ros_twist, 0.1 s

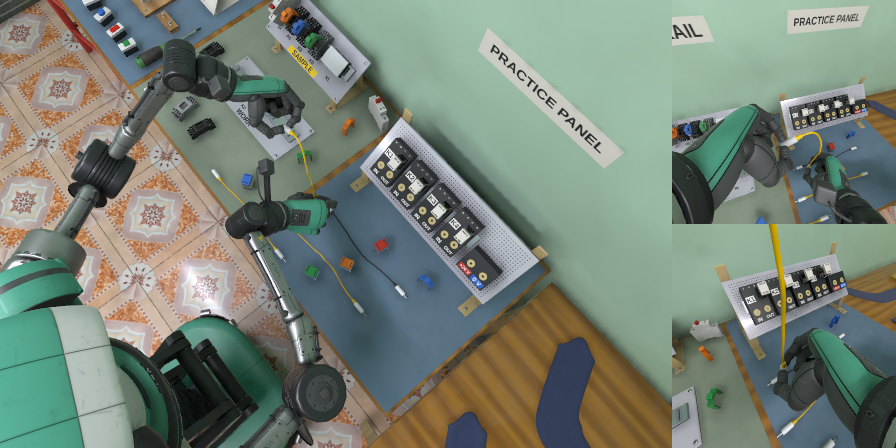R 591 107 129, 44 38 -81, 62 -79 -3, 0, tips 18 34 106, 19 56 108, 6 44 67, -10 40 59, -22 40 54. L 594 180 326, -2 -57 -82, -100 2 1, 0, tips 17 -35 106, 19 -55 108, 7 -45 63, -10 -43 56, -22 -42 51. Base. Camera 382 -212 1125, 19 23 -95, 77 -64 0

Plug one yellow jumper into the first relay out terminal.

right_twist: {linear: {x: 0.072, y: -0.043, z: 0.002}, angular: {x: 0.00, y: -0.54, z: -0.15}}
right_gripper: {position: 0.000}
right_thumb: {thumb_x: 0.000, thumb_y: 0.000, thumb_z: 0.000}
right_index: {index_x: 0.000, index_y: 0.000, index_z: 0.000}
right_middle: {middle_x: 0.000, middle_y: 0.000, middle_z: 0.000}
right_ring: {ring_x: 0.000, ring_y: 0.000, ring_z: 0.000}
right_little: {little_x: 0.000, little_y: 0.000, little_z: 0.000}
left_twist: {linear: {x: 0.025, y: 0.008, z: -0.059}, angular: {x: -0.20, y: 0.18, z: -0.14}}
left_gripper: {position: 0.000}
left_thumb: {thumb_x: 0.000, thumb_y: 0.000, thumb_z: 0.000}
left_index: {index_x: 0.000, index_y: 0.000, index_z: 0.000}
left_middle: {middle_x: 0.000, middle_y: 0.000, middle_z: 0.000}
left_ring: {ring_x: 0.000, ring_y: 0.000, ring_z: 0.000}
left_little: {little_x: 0.000, little_y: 0.000, little_z: 0.000}
cmd_vel: {linear: {x: 0.000, y: 0.000}, angular: {z: 0.00}}
